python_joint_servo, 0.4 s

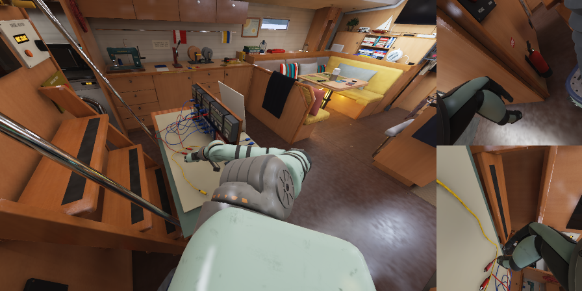R joints -39 53 19 116 51 -29 -30, 303 -536 926, 40 -54 -74, 84 54 6, 11, tips 13 23 104, 13 56 105, 5 36 62. L joints -27 31 -25 74 5 2 18, 129 338 590, 0 0 -100, -99 17 0, 13, tips 13 -22 105, 13 -57 105, 5 -37 62. Torso joints 332. Base. Head -72 40. Camera 38 -82 1471, 20 -73 -66, -95 -30 4
right.servo_j([-0.676, 0.933, 0.325, 2.031, 0.892, -0.506, -0.523])
right.gripper.move(0.011)
right.move_thumb(0.013, 0.023, 0.104)
right.move_index(0.013, 0.056, 0.105)
right.move_middle(0.005, 0.036, 0.062)
left.servo_j([-0.473, 0.543, -0.430, 1.284, 0.089, 0.038, 0.317])
left.gripper.move(0.013)
left.move_thumb(0.013, -0.022, 0.105)
left.move_index(0.013, -0.057, 0.105)
left.move_middle(0.005, -0.037, 0.062)
torso.move(0.332)
base.move(0.000, 0.000, 0.000)
head.move(-1.264, 0.703)

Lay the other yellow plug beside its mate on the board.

right.servo_j([-0.667, 0.776, 0.447, 2.014, 0.793, -0.703, -0.394])
right.gripper.move(0.010)
right.move_index(0.013, 0.055, 0.105)
left.servo_j([-0.472, 0.542, -0.431, 1.282, 0.088, 0.039, 0.317])
left.move_thumb(0.013, -0.021, 0.105)
left.move_middle(0.005, -0.037, 0.063)
